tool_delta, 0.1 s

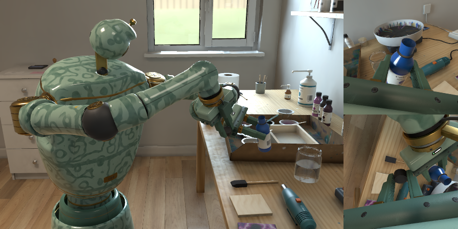R 162 356 930, 39 86 33, 67 -51 54, 25. L 286 377 968, 89 25 -38, -45 33 -83, 40. Camera 566, 0 31 95, 100 1 0

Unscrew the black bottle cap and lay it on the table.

R499503497498500500494 L498503499502501503494
